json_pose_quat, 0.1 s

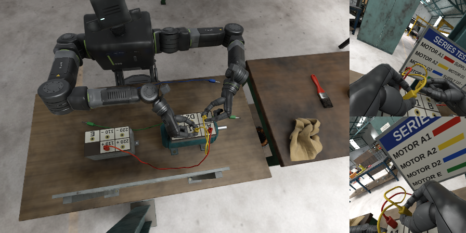R 554 257 1010, 22 90 -38, 97 -24 -1, 3, tips 15 33 124, 16 58 126, 7 44 63, -10 43 56, -22 42 51. L 506 314 1010, 28 -89 -35, -96 -26 -9, 4, tips 15 -32 124, 16 -58 126, 7 -45 63, -11 -43 56, -22 -42 51. Base. Camera 721 114 1647, -34 11 -93, 15 99 6
{"right": {"position": [0.554, 0.257, 1.010], "rotation": [0.347, -0.654, -0.511, -0.437], "gripper": 0.003, "thumb": [0.015, 0.033, 0.124], "index": [0.016, 0.058, 0.126], "middle": [0.007, 0.044, 0.063], "ring": [-0.010, 0.043, 0.056], "little": [-0.022, 0.042, 0.051]}, "left": {"position": [0.506, 0.314, 1.010], "rotation": [0.314, 0.637, -0.519, 0.476], "gripper": 0.004, "thumb": [0.015, -0.032, 0.124], "index": [0.016, -0.058, 0.126], "middle": [0.007, -0.045, 0.063], "ring": [-0.011, -0.043, 0.056], "little": [-0.022, -0.042, 0.051]}, "base": [0.000, 0.000, 0.000]}

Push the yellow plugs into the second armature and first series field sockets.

{"right": {"position": [0.553, 0.254, 1.006], "rotation": [0.338, -0.662, -0.517, -0.424], "gripper": 0.000, "thumb": [0.017, 0.051, 0.117], "index": [0.019, 0.039, 0.118], "ring": [-0.011, 0.042, 0.056], "little": [-0.021, 0.041, 0.051]}, "left": {"position": [0.504, 0.323, 1.011], "rotation": [0.308, 0.642, -0.524, 0.468], "gripper": 0.000, "thumb": [0.017, -0.051, 0.117], "index": [0.020, -0.038, 0.117], "ring": [-0.011, -0.043, 0.055]}}
